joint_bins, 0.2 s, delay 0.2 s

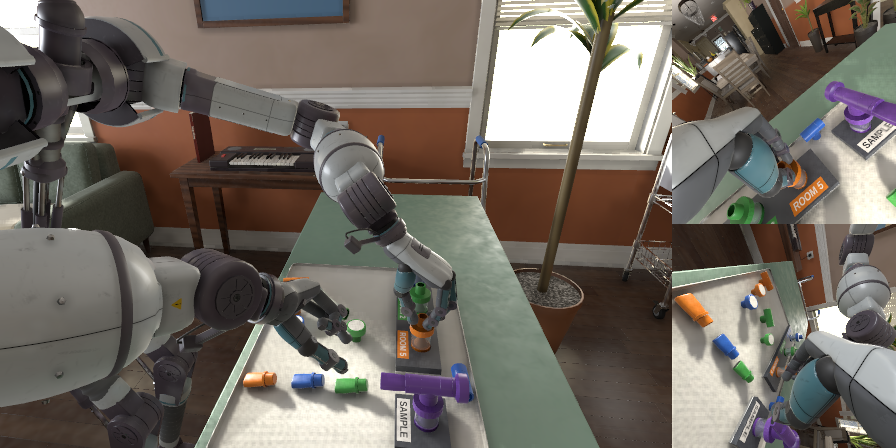R joints 100 73 -104 122 65 -19 -44, 630 -238 148, 64 -1 -77, 1 100 0, 24, tips 21 27 153, 22 89 155, 9 54 93. L joints 92 22 -89 93 36 -69 70, 770 -88 101, 1 1 -100, -98 18 -1, 9, tips 24 -41 153, 31 -69 154, 6 -71 154. Torso joints 485. Base. Camera 702 -713 592, -14 89 -43, 99 14 -3

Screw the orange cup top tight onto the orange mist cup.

128 128 128 128 128 128 128 53 128 128 128 128 128 128 128 128 128 139 130 115 118 176 162 58 0 128 128 128 128 128 128 128 128 128 128 128 128 128
